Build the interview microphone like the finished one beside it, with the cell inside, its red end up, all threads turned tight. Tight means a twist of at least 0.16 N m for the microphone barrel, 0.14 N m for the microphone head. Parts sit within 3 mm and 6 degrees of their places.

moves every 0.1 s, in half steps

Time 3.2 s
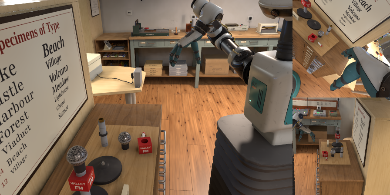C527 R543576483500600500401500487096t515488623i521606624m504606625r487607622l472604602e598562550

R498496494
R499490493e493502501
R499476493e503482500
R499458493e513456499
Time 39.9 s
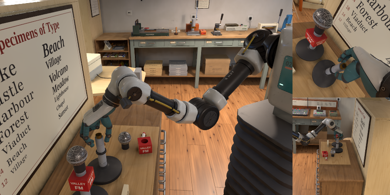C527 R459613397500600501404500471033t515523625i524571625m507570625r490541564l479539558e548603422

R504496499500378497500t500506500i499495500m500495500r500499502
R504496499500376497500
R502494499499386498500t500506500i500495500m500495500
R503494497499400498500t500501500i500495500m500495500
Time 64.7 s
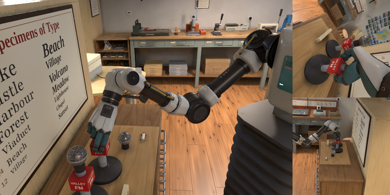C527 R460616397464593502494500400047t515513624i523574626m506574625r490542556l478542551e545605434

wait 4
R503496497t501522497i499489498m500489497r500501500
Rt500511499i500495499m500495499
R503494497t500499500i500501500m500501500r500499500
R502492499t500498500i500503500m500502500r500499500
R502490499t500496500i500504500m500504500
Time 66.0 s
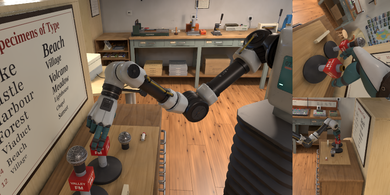C527 R461609398464593502494500400083t515497625i524594626m506594626r490540561l479540555e543603434

R517442517
R516460512t500501500r500500502l500500502
R509476508r500500502
R505488503
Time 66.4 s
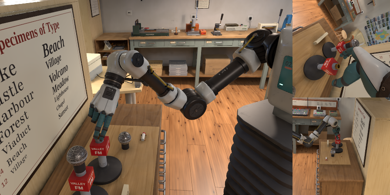C527 R463602400464593502494500400082t514498624i524595626m506595625r490540565l478540557e541601435

Rm500499500l500500502
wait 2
Rm500499500
Rt501498500i498503500m499488499
Rt501494499i495507499m499462482
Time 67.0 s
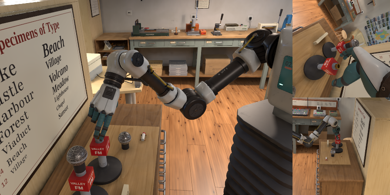C527 R463602400464593502494500400080t515497625i523597626m506588624r490540566l478540559e541601435

Rt500491499i493509498m499454463
Rt500491499i493508498m501463457l501499500
Rm501484469
Rm501496487
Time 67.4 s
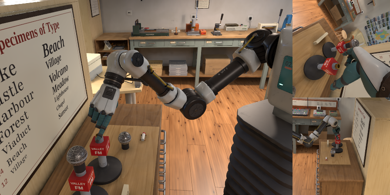C527 R463602400464593502494500400072t515489623i515606624m506544582r490540566l479539559e541601435

Rm500499493
Rm500500495
R504488499t500505502i500495502m500500496
R504472499
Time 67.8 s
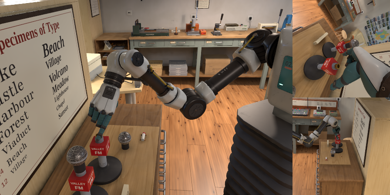C527 R463601400464593502494500400069t515490624i515604624m506544574r490540566l479539559e541601435

R507460505499506498500t500507501
R512460514496514495500i500495501
R521478527492526494500t500505501i500494501
R530506540489540491500t500502500i500496500
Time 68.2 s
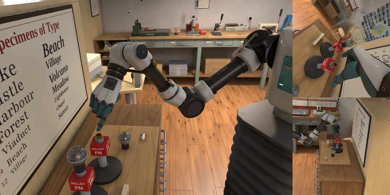C527 R465596404467594503482497402059t515496625i515597626m506544574r490540566l479539559e540600437

R536530551485550489500t500507500i500497499
R537540555484554488500i500497500
R537544555483554486500t500506499i500496500
R539544554484554485500t500503497i500495498
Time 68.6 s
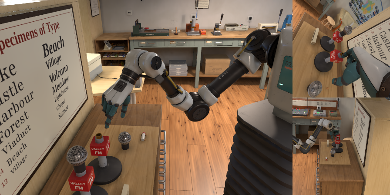C527 R472604415477597502448490415050t516503625i515592626m506544574r490540566l479539559e549612448

R539544554485554486500t500503497i500496499
R539544554485556486500t500504493i500495493
R537544555484554488500t499504493i500495492
R539544557485554486500t499503494
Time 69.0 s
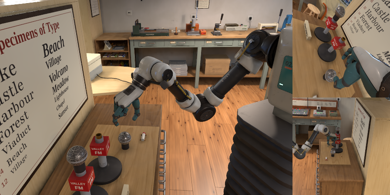C527 R479612424485599499423488437042t516508619i515585620m506544574r490540566l479539559e559620460

R539544557484554485500t500506491i500496493
R539544557484556485500t500506491i500495492
R537544555484554488500t501506492i501495493
R537544555484554488500t501504495i501496495
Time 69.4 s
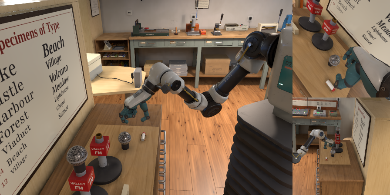C527 R487623437493599492404491475031t516515608i516579609m506544574r490540566l479539559e570624473

R537548555485552486500t501505498i501496498
R535550552487550488500i500496499
R530554540488542489500t500505499i500495499
R521558527492530494500t500504500i500495500
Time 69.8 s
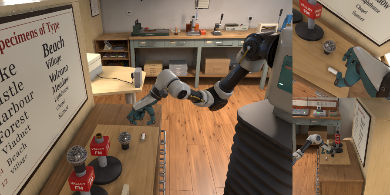C527 R493632445497599484400498504025t516519607i516575608m506544574r490540566l479539559e581623486

R512556514496516495500i501495500
R505546503i501495500
R502528499t501502500
R500512497
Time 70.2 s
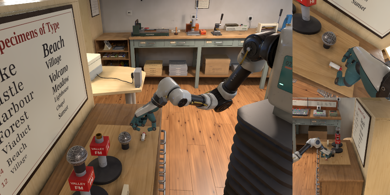C527 R494641447498598483401500511018t517523607i517568608m506544574r490540566l479539559e587625486

Rt501503500
R500498497t500502499i500497499m500500499
Rt500502500i500499500m501500500
Rt500502499i500496499m500500499
Rt500501500i500501500m500500501
R499498498
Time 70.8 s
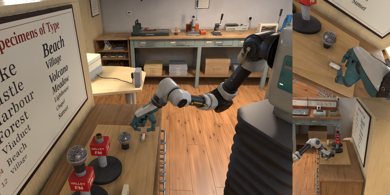C527 R494642447498598483401500511013t517527606i518565607m506544574r490540566l479539559e587625486

hold
hold
R500496497
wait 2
R500498497
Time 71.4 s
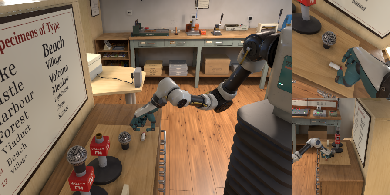C527 R494642447498598483401500511014t517527606i517568607m506544575r490540566l479539559e587625486

R499502496
R500506494
R501510492
R501510492500502500500
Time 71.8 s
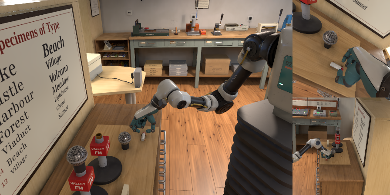C527 R494643447498599483401500511014t517527606i517568607m506544575r490540566l479539559e587626484

R501508492
R499508493
R499508493
R500510494
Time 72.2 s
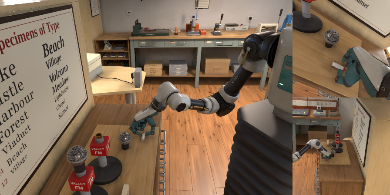C527 R494645446498598483401500512014t517527606i517568607m506544575r490540566l479539559e588628481

R500510497
R502510499
R502510499
R502510499
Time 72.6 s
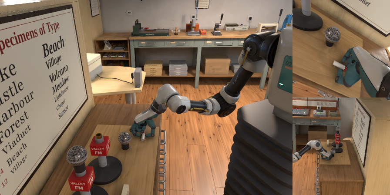C527 R494648446498598483401500512014t517527606i517568607m506544575r490540566l479539559e589628480

R500510497
R500510497t500505500i500496500
R500496497
Ri500496501
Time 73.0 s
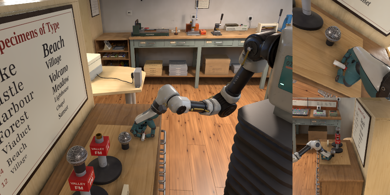C527 R494648446498598483401500512009t517530606i518565607m506544574r490540566l479539559e589628480

Ri500496500
Ri500495500
Ri501495500
Rt500496500i500495500
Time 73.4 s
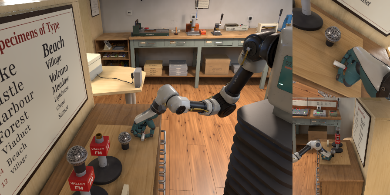C527 R494648446498598483401500512005t517532606i518560608m506544574r490540566l479539559e589628480

Ri500495500
Ri500495500
Rt501503500i501498499m500500499
Rt501507498i501496497m500500497r500500498l500501498
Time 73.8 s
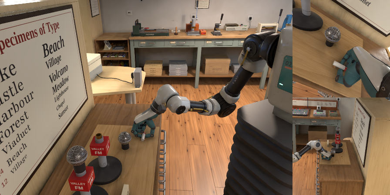C527 R493648446498598483401500512006t517530606i519557608m506543574r490540566l479539559e589628480

Rt501510497i501494495r500500497l500500497
R503498497i501494496m500500497l501500497
Rt500507498i501493497m500500497r500500497l501500498
Rm500500497r500500497l501501498
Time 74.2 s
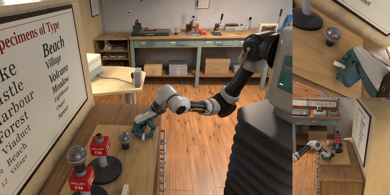C527 R494648446498598483401500512002t518533606i518557608m506544570r490540562l479539556e589628480

Rm500500497l500500498
Ri502492496m500500497r500500497l500500498
hold
Rt501506497m500500497r500501497l500501498
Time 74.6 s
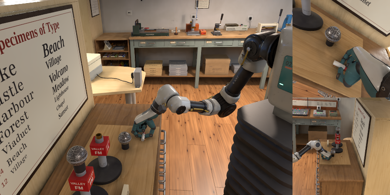C527 R494648446498598483401500512002t518534606i519557608m506544567r491540559l479540554e589628480

hold
R500496497m500500497l500501498
R500488497m500501498r499501498
R500478497
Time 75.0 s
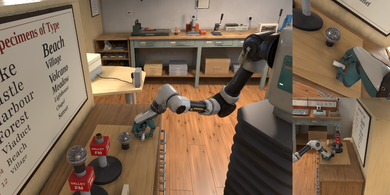C527 R494647445498598483401500512002t518534606i520557608m506544564r490541557l479541552e589628480

R502466499
R500458497501498502500m500501499r500502499l500501499
R495454488504484505500
R487454476508470506500
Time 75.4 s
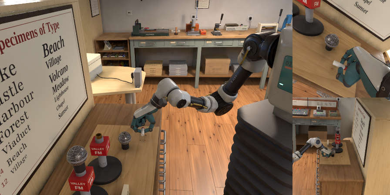C527 R493640444497599484400498506003t518534606i520557608m506545563r490543556l478542551e586627481

R482456468512456511500
R480458462515448514500
R477460459516444515500
R476460457516444518500
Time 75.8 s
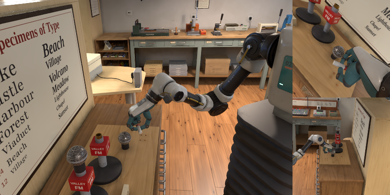C527 R488632438492599492405490471003t518534606i520557608m506545563r490543556l478542550e579626479

R477460459514446519500
R477460459515446524500
R475458459515446527500
R473460457514448528500
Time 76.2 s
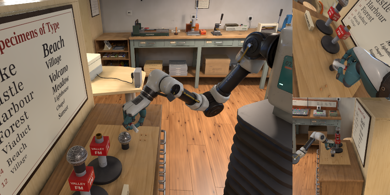C527 R483625430478598497424481438003t518534606i520557608m506545563r490543556l478542550e573624475

R473460457515450529500
R473462457515452532500
R473462457515452535500
R472462458514454538500
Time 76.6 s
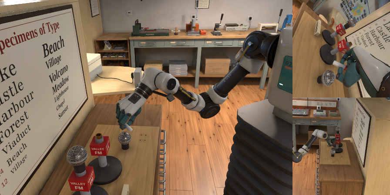C527 R476618422459591496453475415003t518534606i520557608m506545563r490543556l478542550e567623470

R472462458513456539500
R472462458513458542500
R472462458511460543500
R472462458511462546500
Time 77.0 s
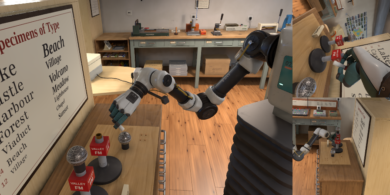C527 R469610414437576489486474404003t518534606i520557608m506545563r490543556l478542550e563622466

R473464457511464549500
R473464457509466550500
R475464459511470552500
R476464460509472553500
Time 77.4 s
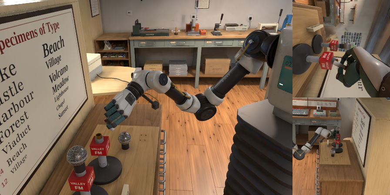C527 R463603405418553477515482403003t518534606i520557608m506545563r490543556l478542550e561621462

R476464460509474556500
R477466462507474554500
R480474465508478549500
R484486472506482540500
